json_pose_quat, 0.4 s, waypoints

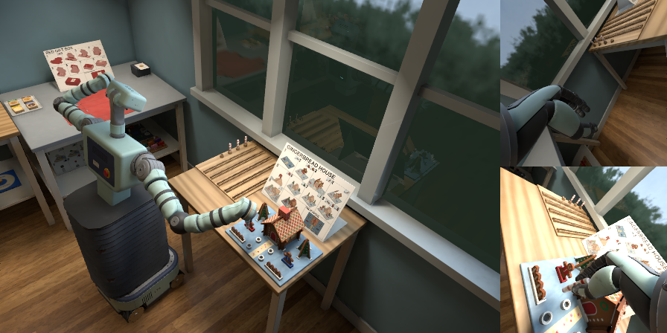R 221 -690 150, 1 1 -100, 92 38 1, 5, tips 13 31 105, 17 49 106, 5 48 106. L 336 329 220, 0 0 -100, -88 48 0, 22, tips 12 -22 105, 18 -57 105, 4 -57 105. Base. Camera -579 -1328 1297, 60 49 -64, 66 -75 5
{"right": {"position": [0.221, -0.690, 0.150], "rotation": [0.001, 0.557, 0.831, 0.008], "gripper": 0.005, "thumb": [0.013, 0.031, 0.105], "index": [0.017, 0.049, 0.106], "middle": [0.005, 0.048, 0.106]}, "left": {"position": [0.336, 0.329, 0.220], "rotation": [0.001, 0.511, -0.860, -0.002], "gripper": 0.022, "thumb": [0.012, -0.022, 0.105], "index": [0.018, -0.057, 0.105], "middle": [0.004, -0.057, 0.105]}, "base": [0.000, 0.000, 0.000]}

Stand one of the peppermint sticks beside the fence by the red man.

{"right": {"position": [0.199, -0.721, 0.101], "rotation": [0.000, 0.559, 0.829, 0.003], "gripper": 0.000, "thumb": [0.014, 0.041, 0.102], "index": [0.017, 0.045, 0.105], "middle": [0.005, 0.044, 0.104]}, "left": {"thumb": [0.013, -0.022, 0.104]}}
